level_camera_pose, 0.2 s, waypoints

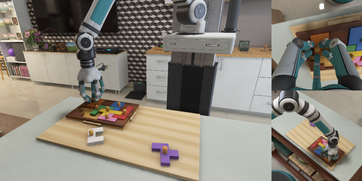R -210 320 698, 0 100 2, 9 2 -100, 28, tips 0 -22 146, 21 -7 146, 13 18 146, -12 18 146, -20 -6 146. Camera 376, -1 38 92, 100 3 0
R447580425500600502509502400028t500500500i500500500m500500500r500500500l500500500

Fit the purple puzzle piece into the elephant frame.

R449576423500600502510502401039t500497501i505499501m503503501r497503501l497499501
